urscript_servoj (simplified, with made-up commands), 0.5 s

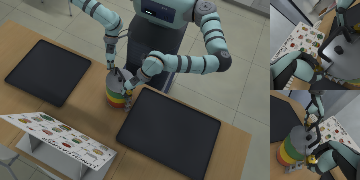R joints 117 64 -87 122 -133 79 -126, 523 -78 182, 0 0 -100, 96 27 0, 18, tips 12 25 104, 20 57 105, 6 54 105. L joints 100 53 -67 94 98 -75 51, 618 59 184, 0 1 -100, -81 59 0, 22, tips 23 -24 103, 21 -58 105, 5 -57 105. Torso joints 135. Base. Camera 1118 222 1125, -48 -13 -87, -40 91 8
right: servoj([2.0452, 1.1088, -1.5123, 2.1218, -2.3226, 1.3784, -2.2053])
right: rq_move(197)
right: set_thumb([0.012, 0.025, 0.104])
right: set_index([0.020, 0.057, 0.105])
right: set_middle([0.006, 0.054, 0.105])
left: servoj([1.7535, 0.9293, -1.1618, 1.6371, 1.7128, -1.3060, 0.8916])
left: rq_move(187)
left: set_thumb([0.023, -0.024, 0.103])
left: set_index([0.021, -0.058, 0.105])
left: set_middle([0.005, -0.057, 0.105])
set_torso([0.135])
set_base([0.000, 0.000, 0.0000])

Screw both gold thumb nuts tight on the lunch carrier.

right: servoj([2.0500, 1.1035, -1.5143, 2.1213, -2.3282, 1.3926, -2.1905])
right: rq_move(245)
right: set_thumb([0.016, 0.046, 0.097])
right: set_index([0.018, 0.045, 0.102])
right: set_middle([0.005, 0.046, 0.102])
left: servoj([1.7556, 0.9277, -1.1636, 1.6432, 1.7110, -1.3083, 0.9009])
left: rq_move(184)
left: set_thumb([0.018, -0.023, 0.104])
left: set_index([0.020, -0.056, 0.105])
left: set_middle([0.005, -0.056, 0.105])
set_base([0.000, 0.000, 0.0003])
